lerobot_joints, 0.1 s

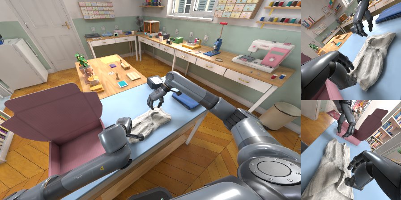R joints 40 52 -32 96 97 -79 -53, 566 -168 90, 0 3 -100, -1 100 3, 25, tips 17 26 123, 25 67 125, 6 67 125, -14 67 121. L joints 26 37 -61 137 1 -94 68, 430 22 89, 9 -2 -100, -99 14 -10, 24, tips 17 -27 124, 25 -67 125, 6 -67 125, -14 -67 121. Torso joints 579. Base. Head -14 43. Camera 131 -20 579, 71 -18 -68, -25 -97 0
{"right_j1.pos": 40.5, "right_j2.pos": 52.2, "right_j3.pos": -31.9, "right_j4.pos": 96.0, "right_j5.pos": 96.6, "right_j6.pos": -79.3, "right_j7.pos": -53.2, "right_grip.pos": 26, "right_thumb_x.pos": 17.0, "right_thumb_y.pos": 25.9, "right_thumb_z.pos": 123.2, "right_index_x.pos": 25.3, "right_index_y.pos": 67.0, "right_index_z.pos": 124.6, "right_middle_x.pos": 5.6, "right_middle_y.pos": 67.1, "right_middle_z.pos": 124.6, "right_ring_x.pos": -14.4, "right_ring_y.pos": 67.0, "right_ring_z.pos": 121.3, "left_j1.pos": 25.5, "left_j2.pos": 37.5, "left_j3.pos": -60.9, "left_j4.pos": 136.8, "left_j5.pos": 1.2, "left_j6.pos": -93.9, "left_j7.pos": 68.5, "left_grip.pos": 25, "left_thumb_x.pos": 16.8, "left_thumb_y.pos": -26.7, "left_thumb_z.pos": 123.5, "left_index_x.pos": 25.4, "left_index_y.pos": -67.2, "left_index_z.pos": 124.6, "left_middle_x.pos": 5.6, "left_middle_y.pos": -66.8, "left_middle_z.pos": 124.7, "left_ring_x.pos": -14.4, "left_ring_y.pos": -67.0, "left_ring_z.pos": 121.2, "t1.pos": 578.8, "forward.pos": 0.0, "left.pos": 0.0, "turn_left.pos": 0.0, "pan.pos": -14.3, "tilt.pos": 43.0}

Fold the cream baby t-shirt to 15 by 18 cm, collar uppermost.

{"right_j1.pos": 39.3, "right_j2.pos": 53.1, "right_j3.pos": -31.9, "right_j4.pos": 98.4, "right_j5.pos": 94.4, "right_j6.pos": -76.6, "right_j7.pos": -48.1, "right_grip.pos": 19, "right_thumb_x.pos": 16.9, "right_thumb_y.pos": 29.1, "right_thumb_z.pos": 122.7, "right_index_x.pos": 25.4, "right_index_y.pos": 65.3, "right_index_z.pos": 124.1, "right_middle_x.pos": 5.6, "right_middle_y.pos": 66.0, "right_middle_z.pos": 124.1, "right_ring_x.pos": -14.4, "right_ring_y.pos": 64.0, "right_ring_z.pos": 121.3, "left_j1.pos": 25.0, "left_j2.pos": 37.3, "left_j3.pos": -61.9, "left_j4.pos": 137.3, "left_j5.pos": -0.2, "left_j6.pos": -94.3, "left_j7.pos": 69.1, "left_grip.pos": 27, "left_thumb_x.pos": 16.8, "left_thumb_y.pos": -25.6, "left_thumb_z.pos": 123.5, "left_index_x.pos": 25.2, "left_index_y.pos": -67.5, "left_index_z.pos": 124.4, "left_middle_x.pos": 5.6, "left_middle_y.pos": -67.9, "left_middle_z.pos": 124.7, "left_ring_x.pos": -14.3, "left_ring_y.pos": -68.1, "left_ring_z.pos": 121.2, "t1.pos": 578.8, "forward.pos": 0.0, "left.pos": 0.0, "turn_left.pos": 0.0, "pan.pos": -14.2, "tilt.pos": 42.9}
